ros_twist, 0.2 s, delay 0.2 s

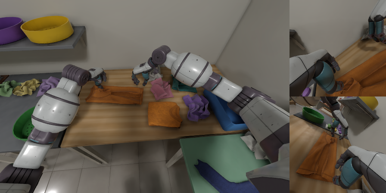R 746 -127 71, 0 0 -100, 54 84 0, 27, tips 21 34 153, 30 81 154, 6 82 155. L 805 126 75, 17 -4 -98, -94 30 -18, 40, tips 22 -28 153, 30 -88 154, 6 -88 154. Base. Head -14 51. Camera 198 -19 617, 61 -15 -78, -24 -97 0

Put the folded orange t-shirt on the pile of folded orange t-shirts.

right_twist: {linear: {x: 0.000, y: 0.000, z: 0.000}, angular: {x: 0.00, y: 0.00, z: 0.00}}
right_gripper: {position: 0.027}
right_thumb: {thumb_x: 0.000, thumb_y: 0.000, thumb_z: 0.000}
right_index: {index_x: 0.000, index_y: 0.000, index_z: 0.000}
right_middle: {middle_x: 0.000, middle_y: 0.000, middle_z: 0.000}
left_twist: {linear: {x: -0.040, y: 0.013, z: -0.015}, angular: {x: -0.04, y: -0.15, z: -0.03}}
left_gripper: {position: 0.040}
left_thumb: {thumb_x: 0.000, thumb_y: 0.000, thumb_z: 0.000}
left_index: {index_x: 0.000, index_y: 0.000, index_z: 0.000}
left_middle: {middle_x: 0.000, middle_y: 0.000, middle_z: 0.000}
cmd_vel: {linear: {x: 0.000, y: 0.000}, angular: {z: 0.00}}
head: {pan: 0.00, tilt: 0.00}
